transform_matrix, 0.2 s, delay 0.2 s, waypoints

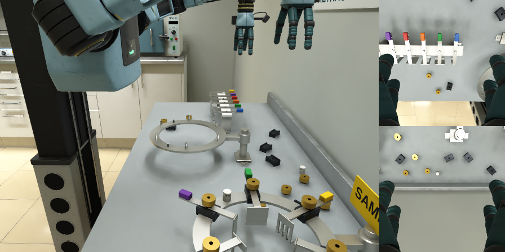R 536 4 386, 0 0 -100, 0 100 0, 112, tips 19 -66 131, 19 66 131, -19 66 131, -19 -66 131. L 470 354 324, 0 0 -100, 0 -100 0, 112, tips 19 66 131, 19 -66 131, -19 -66 131, -19 66 131. Base. Camera 289 -721 452, -2 92 -39, 100 2 0
right matrix: -1.000 0.000 -0.003 0.536 0.000 1.000 -0.002 0.004 0.003 -0.002 -1.000 0.386; gripper: 0.112; thumb: 0.019 -0.066 0.131; index: 0.019 0.066 0.131; middle: -0.019 0.066 0.131; ring: -0.019 -0.066 0.131
left matrix: 1.000 0.001 -0.003 0.470 0.001 -1.000 -0.001 0.354 -0.003 0.001 -1.000 0.324; gripper: 0.112; thumb: 0.019 0.066 0.131; index: 0.019 -0.066 0.131; middle: -0.019 -0.066 0.131; ring: -0.019 0.066 0.131
base: 0.000 0.000 0.000

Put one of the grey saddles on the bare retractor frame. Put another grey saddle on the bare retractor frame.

right matrix: -0.933 -0.358 0.034 0.535 -0.358 0.934 0.008 -0.013 -0.035 -0.005 -0.999 0.356; gripper: 0.090; thumb: 0.019 -0.052 0.132; index: 0.019 0.054 0.131; middle: -0.019 0.054 0.131; ring: -0.019 -0.054 0.131
left matrix: 0.996 0.075 -0.040 0.480 0.075 -0.997 -0.003 0.323 -0.040 0.000 -0.999 0.289; gripper: 0.090; thumb: 0.019 0.052 0.131; index: 0.019 -0.053 0.131; middle: -0.019 -0.053 0.131; ring: -0.019 0.053 0.131
